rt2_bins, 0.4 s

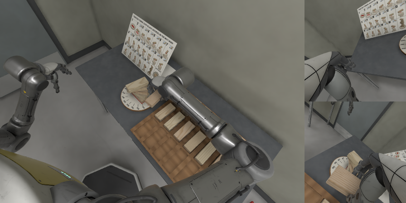R 598 -137 913, -1 0 -100, 36 93 0, 45, tips 13 19 134, 26 81 136, 7 81 136, -11 47 60. L 476 336 949, -1 0 -100, -97 -26 1, 104, tips 9 10 133, 25 -112 135, 6 -113 135, -11 -113 131. Base. Camera 175 -276 1587, 48 19 -86, 37 -93 1

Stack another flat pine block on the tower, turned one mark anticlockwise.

0 162 195 128 128 128 133 181 128 128 128 128 129 128 128 128 128 128 128 128 128 128 128 128 128 128 0 128 128 128 128 128 128 128 128 128 128 128 128 128 128 128
